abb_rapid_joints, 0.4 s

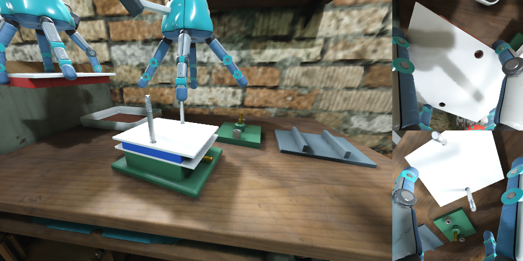R joints 113 16 -79 72 106 -87 75, 446 79 141, 0 0 -100, 100 8 0, 126, tips 0 -73 123, 88 0 115, 0 72 124, -94 0 110. L joints 91 83 -67 117 -74 93 25, 414 316 161, -1 0 -100, 86 -51 -1, 119, tips 0 67 124, 87 0 116, 0 -66 124, -86 0 117. Torso joints 266. Base. Head 10 22. Camera 171 17 171, 91 16 -37, 18 -98 0
T_ROB_R: MoveAbsJ [113.1,15.6,-79.2,72.0,105.7,-87.3,74.9], vmax, fine, tool0;
T_ROB_R: g_MoveTo 126.1;
T_ROB_R: Set_thumb [0.0,-72.6,123.0];
T_ROB_R: Set_index [88.1,0.0,115.4];
T_ROB_R: Set_middle [0.0,71.8,123.5];
T_ROB_R: Set_ring [-94.1,0.0,110.4];
T_ROB_L: MoveAbsJ [90.9,83.5,-66.9,117.5,-73.7,93.2,24.9], vmax, fine, tool0;
T_ROB_L: g_MoveTo 119.4;
T_ROB_L: Set_thumb [0.0,66.7,123.8];
T_ROB_L: Set_index [86.8,0.0,116.3];
T_ROB_L: Set_middle [0.0,-66.1,124.3];
T_ROB_L: Set_ring [-86.1,0.0,116.8];
Set_torso [266.4];
Set_base [0.0,0.0,0.0];
Set_head [10.1,22.0];

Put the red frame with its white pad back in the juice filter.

T_ROB_R: MoveAbsJ [108.3,22.0,-81.5,63.7,103.9,-88.2,51.4], vmax, fine, tool0;
T_ROB_R: Set_thumb [0.0,-72.1,123.5];
T_ROB_R: Set_index [94.1,0.0,110.0];
T_ROB_R: Set_middle [0.0,72.7,123.6];
T_ROB_R: Set_ring [-96.1,0.0,108.5];
T_ROB_L: MoveAbsJ [97.4,64.1,-68.4,116.2,-74.4,93.4,43.6], vmax, fine, tool0;
T_ROB_L: g_MoveTo 104.4;
T_ROB_L: Set_thumb [0.0,50.9,126.7];
T_ROB_L: Set_index [85.7,0.0,117.1];
T_ROB_L: Set_middle [0.0,-43.5,127.3];
T_ROB_L: Set_ring [-86.1,0.0,116.5];
Set_base [-0.1,0.0,0.0];
